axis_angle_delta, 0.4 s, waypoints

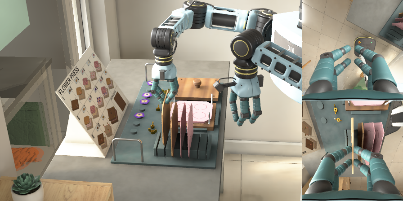R 510 -117 216, 0 0 -100, -90 43 0, 0, tips 19 -7 131, 19 8 131, -19 8 131, -19 -8 131. L 392 261 316, 0 0 -100, 0 -100 0, 8, tips 19 12 131, 19 -12 131, -19 -12 131, -19 12 131. Base. Camera 931 1372 1028, -21 -86 -47, -96 27 -5

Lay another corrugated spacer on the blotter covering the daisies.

right position: -4.9 -10.3 5.1; rotation: -0.09 0.96 -0.27 0.3; thumb: 0.0 0.6 -0.2; index: 0.0 -1.1 -0.5; middle: 0.0 -1.0 -0.4; ring: 0.0 0.8 -0.4
left position: 0.0 0.0 0.0; rotation: 0.47 -0.86 0.22 0.1; gripper: 0.7; thumb: 0.0 0.0 0.0; index: 0.0 0.0 0.0; middle: 0.0 0.0 0.1; ring: 0.0 0.0 0.0
base: 0.1 -0.1 0.1
